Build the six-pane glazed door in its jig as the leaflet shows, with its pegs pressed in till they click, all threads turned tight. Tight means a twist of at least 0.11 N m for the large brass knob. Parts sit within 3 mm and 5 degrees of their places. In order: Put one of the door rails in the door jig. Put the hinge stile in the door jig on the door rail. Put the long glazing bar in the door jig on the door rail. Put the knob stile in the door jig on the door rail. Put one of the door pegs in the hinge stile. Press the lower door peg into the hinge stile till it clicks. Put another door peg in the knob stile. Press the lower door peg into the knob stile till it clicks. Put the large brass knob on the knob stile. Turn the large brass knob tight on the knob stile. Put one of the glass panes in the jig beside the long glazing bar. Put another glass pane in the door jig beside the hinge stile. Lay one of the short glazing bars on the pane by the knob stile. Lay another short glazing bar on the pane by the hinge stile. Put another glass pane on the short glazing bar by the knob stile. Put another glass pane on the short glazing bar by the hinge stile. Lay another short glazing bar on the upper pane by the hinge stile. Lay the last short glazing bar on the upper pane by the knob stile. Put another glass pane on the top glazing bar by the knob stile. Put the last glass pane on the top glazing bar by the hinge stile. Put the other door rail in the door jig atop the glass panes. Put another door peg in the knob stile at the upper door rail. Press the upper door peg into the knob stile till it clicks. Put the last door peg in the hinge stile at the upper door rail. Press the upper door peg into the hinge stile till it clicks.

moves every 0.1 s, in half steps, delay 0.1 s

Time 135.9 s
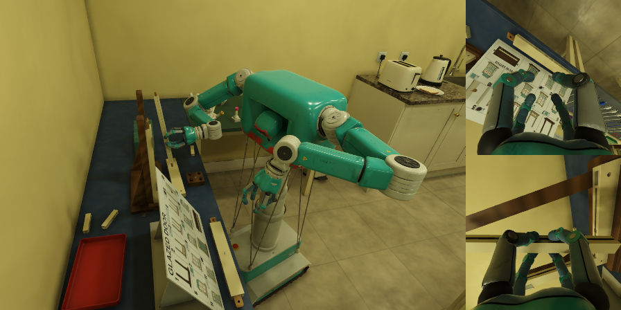C533 R441656509405512471531549419024t500482622i520500622m500519622r481500622e463652592 L532650410467594497594533508041t500527623i527500623m500472623r472500623e617601388

R497484462527494525500i466502474m502467476r532502477
R493486464524496521500i466502474m502467476r532502477
R488488461520498516500i466502474m502467476r532502477
R470492451511498509500i466502474m502467476r532502477
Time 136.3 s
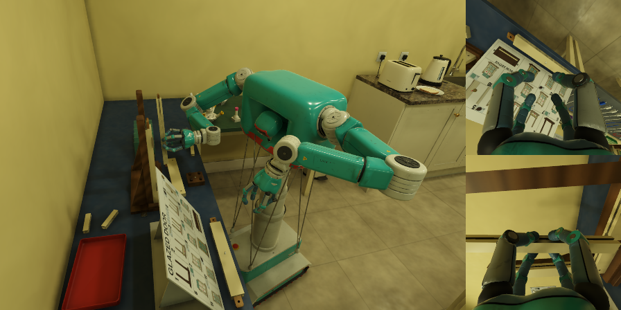C533 R439653499405501470522570432024t500482622i520500622m500519622r481500622e460648581 L532650410467594497594533508041t500527623i527500623m500472623r472500623e617601388

R456498447i466502474m502467476r532502477e493484464
R457504459i466502474m502467476r532502477
R468508479i466502474m502467476r532502477
R484506494i466502474m502467476r532502477
